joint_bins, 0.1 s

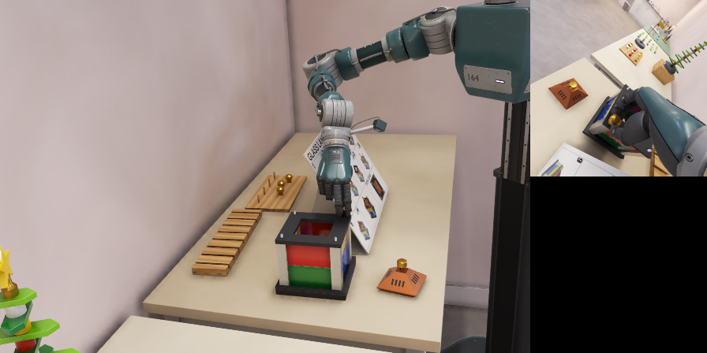R joints 63 50 -82 112 59 -49 19, 498 -53 161, -1 1 -100, 67 75 0, 16, tips 14 31 124, 25 62 125, 6 61 125, -10 42 56, -22 42 51. Torso joints 818. Base. Camera 1222 892 714, -45 -81 -36, -85 51 -9

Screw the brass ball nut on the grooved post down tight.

113 119 142 134 98 99 169 4 128 128 128 128 128 128 128 128 128 128 128 128 128 128 128 128 128 128 128
